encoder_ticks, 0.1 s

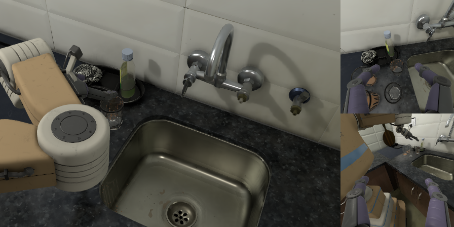R joints 48 46 -34 117 -66 29 160, 306 -86 1107, -18 92 -34, 97 11 -20, 126, tips 0 -74 146, 0 74 147. L joints 86 -15 91 124 67 -53 -60, 410 566 1034, 63 48 -61, 60 -80 -1, 80, tips 0 49 146, 0 -48 147. Torso joints 551. Camera 292 -90 1643, 30 62 -73, 93 -37 7
2589,2571,1658,3377,1294,2376,3868,126,0,-74,146,0,74,147,3032,1877,3081,3461,2809,1442,1367,80,0,49,146,0,-48,147,551

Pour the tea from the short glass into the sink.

2589,2571,1658,3378,1295,2375,3868,126,0,-74,146,0,74,147,3036,1876,3078,3462,2809,1449,1372,81,0,49,146,0,-49,147,551
